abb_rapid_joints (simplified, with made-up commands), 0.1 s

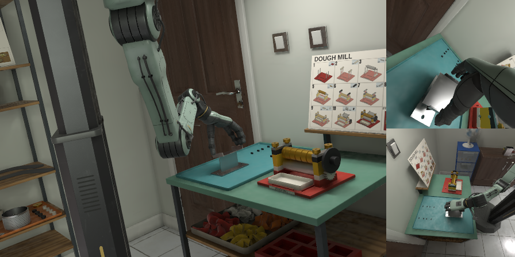R joints -68 18 93 -32 -87 31, 389 487 864, 11 -19 -98, 88 47 1, 115, tips 20 -15 146, 27 128 147, 5 128 148, -16 128 144. Torso joints 665. Base. Camera -1 -1158 1300, 16 97 -20, 97 -19 -16
MoveAbsJ [-68.1,17.6,93.5,-32.0,-86.8,30.8], v10, fine, tool0;
g_MoveTo 115.2;
Set_thumb [19.5,-15.2,146.1];
Set_index [26.9,127.8,147.4];
Set_middle [5.2,127.9,148.1];
Set_ring [-16.3,128.4,144.4];
Set_torso [665.2];
Set_base [0.0,0.0,0.0];

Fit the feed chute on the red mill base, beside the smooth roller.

MoveAbsJ [-67.9,16.7,92.6,-31.6,-84.7,31.5], v150, fine, tool0;
Set_thumb [19.5,-15.1,146.3];
Set_middle [5.2,128.2,147.8];
